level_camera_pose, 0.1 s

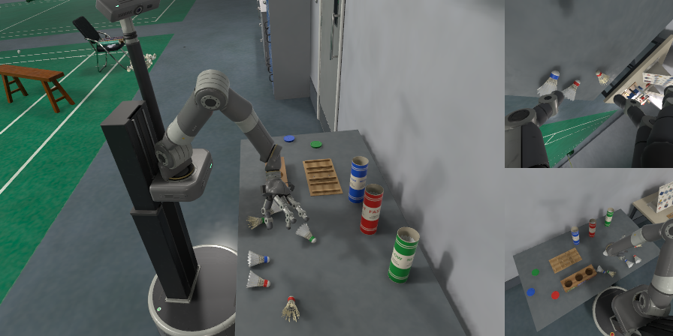R 11 953 920, 3 72 -69, 61 -56 -56, 91, tips 0 -58 176, 30 125 157, 0 56 178, -30 125 157. Base. Camera 1133, -6 59 80, 100 9 0
R503738480503572431561444444091t500500500i500500500m500500500r500500500 B500500500

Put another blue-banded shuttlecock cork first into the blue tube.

R494742478497579438552448432091i500501499
